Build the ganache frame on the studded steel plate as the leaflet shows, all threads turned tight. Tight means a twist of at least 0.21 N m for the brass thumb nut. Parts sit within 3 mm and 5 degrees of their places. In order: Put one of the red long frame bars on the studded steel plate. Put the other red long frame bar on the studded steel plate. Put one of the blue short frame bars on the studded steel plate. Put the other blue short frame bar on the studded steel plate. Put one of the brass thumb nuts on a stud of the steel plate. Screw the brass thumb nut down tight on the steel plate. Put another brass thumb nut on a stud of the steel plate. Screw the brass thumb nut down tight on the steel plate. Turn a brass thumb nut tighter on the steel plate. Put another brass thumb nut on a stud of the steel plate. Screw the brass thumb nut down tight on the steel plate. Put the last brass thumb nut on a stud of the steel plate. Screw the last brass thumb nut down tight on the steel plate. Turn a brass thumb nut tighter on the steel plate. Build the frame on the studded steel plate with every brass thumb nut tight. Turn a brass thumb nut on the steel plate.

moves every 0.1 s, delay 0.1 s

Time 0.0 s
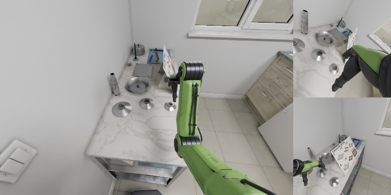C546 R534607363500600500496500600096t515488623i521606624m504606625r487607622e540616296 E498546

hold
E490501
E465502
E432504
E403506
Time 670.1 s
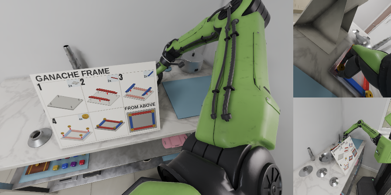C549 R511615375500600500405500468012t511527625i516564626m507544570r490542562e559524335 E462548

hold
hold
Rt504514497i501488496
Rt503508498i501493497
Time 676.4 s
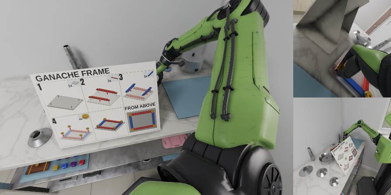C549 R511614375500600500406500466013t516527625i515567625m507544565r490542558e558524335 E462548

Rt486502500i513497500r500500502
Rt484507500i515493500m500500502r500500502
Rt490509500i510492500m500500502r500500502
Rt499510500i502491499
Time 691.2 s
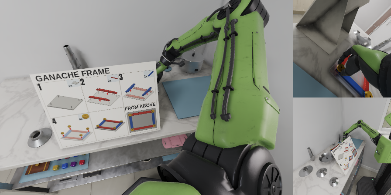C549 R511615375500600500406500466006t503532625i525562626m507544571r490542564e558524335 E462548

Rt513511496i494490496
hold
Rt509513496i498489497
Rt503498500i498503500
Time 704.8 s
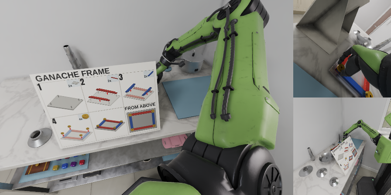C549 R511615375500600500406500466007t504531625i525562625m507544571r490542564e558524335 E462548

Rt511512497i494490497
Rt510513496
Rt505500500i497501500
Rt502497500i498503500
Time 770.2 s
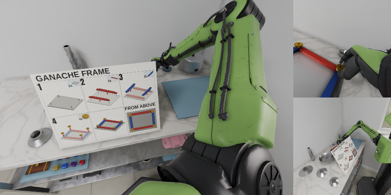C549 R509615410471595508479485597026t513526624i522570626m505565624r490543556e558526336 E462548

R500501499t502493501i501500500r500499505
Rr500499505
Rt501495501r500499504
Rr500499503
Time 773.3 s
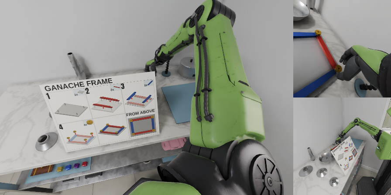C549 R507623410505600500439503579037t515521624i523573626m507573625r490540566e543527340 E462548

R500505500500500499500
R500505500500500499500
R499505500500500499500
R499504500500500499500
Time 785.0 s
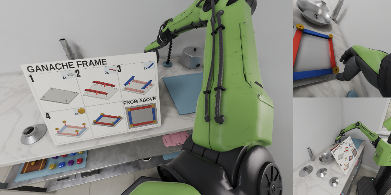C549 R507597410506600504413504550042t515518625i524575626m506575625r490540566e547519336 E462548

Rt500502500i500498500m500498500
R500505500500500499500t500505500r500500499
R499512500501500498500t500502500m500499500r500499500
R499515500501501498500m500499500r500499500
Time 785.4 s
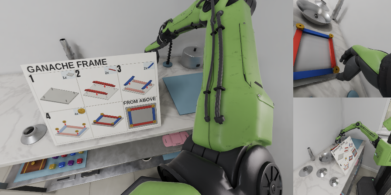C549 R508599410507600504414504550039t515520625i524574626m506574625r490540566e547519336 E462548

R499512500501500498500r500500501
R499510500501500498500r500501500
R499508499
R499507500500500499500
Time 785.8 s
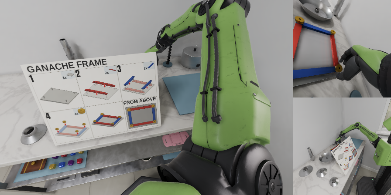C549 R507604410510599505414506551038t515520625i524573626m506573625r490540566e545521337 E462548

R500506500500500499500
R500504500500500499500
R500502500
hold
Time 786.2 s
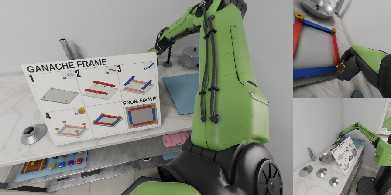C549 R507606410512599506414507551038t515520625i524573626m506573625r490541566e545521338 E462548

hold
Rt500506500i500495500m500495500
hold
Ri500494500m500495500
Rt500505500i500494500m500495500
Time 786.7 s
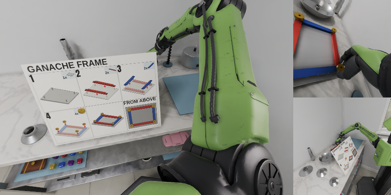C549 R507606410512599506414507551029t515525625i524570626m506569625r490541566e544521338 E462548

Rt500502500i500494500m500495500
Rt500500499i500494500m500495500
Rm500495500
Rt500503499i500498499m500499499
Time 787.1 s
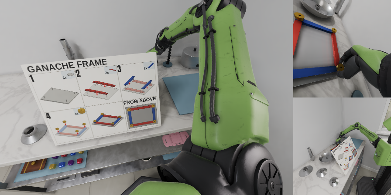C549 R507606410512599506414507551024t515526624i524565626m506564626r490541566e544521338 E462548

Rt501518496i499492497m500494497r500500498
Rt503530490i498486495m500489494r500500497
Rt504536486i497482494m499485493
Rr500500497
Ri497482493r500500497
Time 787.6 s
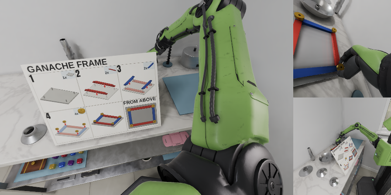C549 R507606410512599506414507551019t515529624i524564625m506562624r490541564e544521338 E462548

hold
Rr500500497
R500501500500501500500
R500502500500504502500
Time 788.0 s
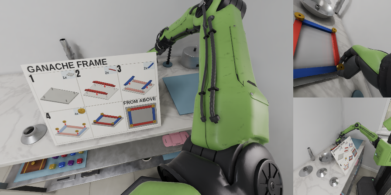C549 R507606410512599506414507551019t515529624i524564625m505561624r490541560e545521338 E462548

R500502500499506503500r500501497
R501502500499507504500
R501502500498507504500
R501502500498507504500m501486494r500501499
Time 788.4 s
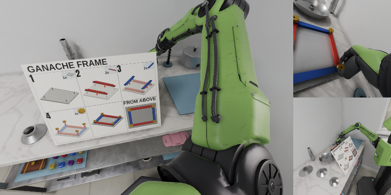C549 R507607410507600504419504558018t514529624i524563625m505562624r490542557e546521337 E462548

R501502501498507504500
R501502501499508504500
R501502500499508505500
R501502500498507505500
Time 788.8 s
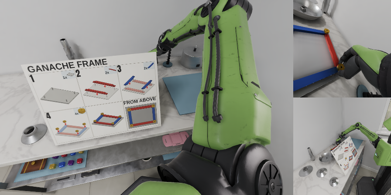C549 R507607410502600501425501567018t513529624i524563625m506562625r490542556e548522337 E462548

R501502501498507505500
R501502501498507505500
R501502501498508505500t509533486m499484493r500501500
R501502501498508505500
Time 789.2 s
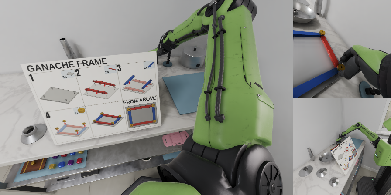C549 R508606410495600498433498574018t511530624i524563625m506563625r490542556e550521337 E462548

R502501501498508504500
R502502501498508504500t511533486
R502502501498508505500
R502502501498508505500
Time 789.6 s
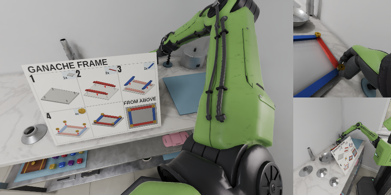C549 R508607410489599496441496581018t510530623i525562625m505563625r490543556e552522336 E462548

R502502501498508505500t513532486i496482493m500483492
R502502501498508505500
R501502501498508506500
R500502499498507506500t513532486i496480492m499487494
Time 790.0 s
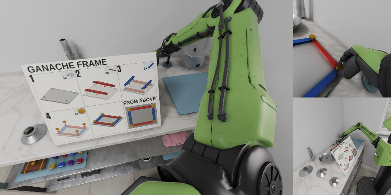C549 R508607410481598495450495587016t512531623i524564625m506560624r490543556e554523336 E462548

R499501498498508506500
R498501498499509506500
R498501498500509506500
hold
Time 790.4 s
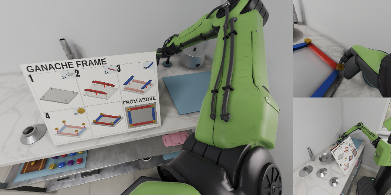C549 R508607410473596496461493592016t510531623i523565626m505560624r490543556e557524335 E462548

R498502499t515531486i498478491
hold
hold
R497501499t516531486i496477491m501489495
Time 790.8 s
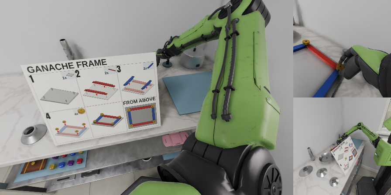C549 R508607410471596497464492593014t511532623i525565626m504558623r490543556e558524335 E462548

Rm501492496
hold
hold
R498500500500500500500i494476490
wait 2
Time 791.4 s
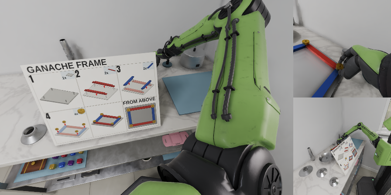C549 R509607410471596497463492593014t513532623i525565626m505558623r490543556e558524335 E462548

Rt514531486i500477491m500496498
hold
Rt511527489i501480492m500498499
Rt504512497i498492498m500499500
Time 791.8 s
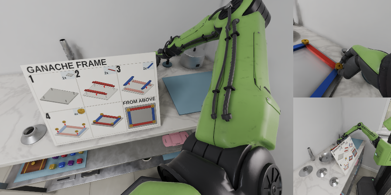C549 R509607411471596497464492593013t515532623i522565626m505554621r490543556e558524335 E462548

Rt499500500i498500500m500502501
Rt499498500i498502500m500504501
Rt500497500i499503500m500505501
Rt501497500i499504500m500506501
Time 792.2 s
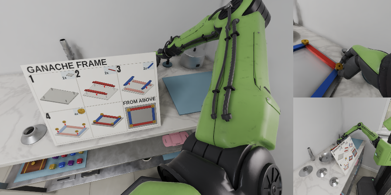C549 R509607410471596497464492593016t513529623i521566626m505554622r490543556e558524335 E462548

Rt502493501i500507500m500513502r500498504
R498501499t503492501i502503500m501516503r500499505
R500501499t504492501i503501500m501514502r500499505
Rt504493501m501505501r500499505
